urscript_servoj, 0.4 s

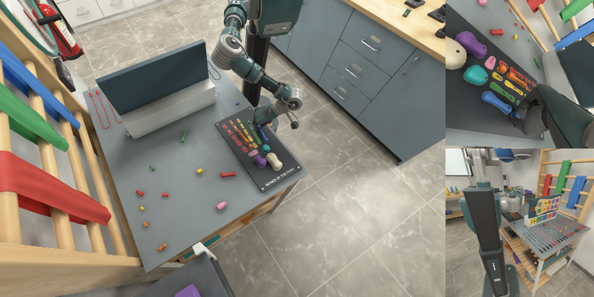R joints 95 23 -118 87 86 -103 145, 514 -152 829, -23 -4 -97, 6 -100 3, 3, tips 14 33 125, 16 57 126, 6 44 67, -10 42 60, -22 40 54. Torso joints 638. Base. Camera 1076 -414 1692, -48 7 -88, 18 98 -2
servoj([1.6628, 0.4031, -2.0673, 1.5209, 1.5067, -1.8052, 2.5299])
rq_move(248)
set_thumb([0.014, 0.033, 0.125])
set_index([0.016, 0.057, 0.126])
set_middle([0.006, 0.044, 0.067])
set_ring([-0.010, 0.042, 0.060])
set_little([-0.022, 0.040, 0.054])
set_torso([0.638])
set_base([0.000, 0.000, 0.0000])

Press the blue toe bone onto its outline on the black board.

servoj([1.6619, 0.4029, -2.0678, 1.5207, 1.5065, -1.8044, 2.5301])
rq_move(240)
set_thumb([0.015, 0.030, 0.125])
set_index([0.016, 0.060, 0.127])
set_middle([0.006, 0.044, 0.068])
set_ring([-0.010, 0.041, 0.059])
set_little([-0.021, 0.040, 0.054])
set_base([0.000, 0.000, 0.0001])
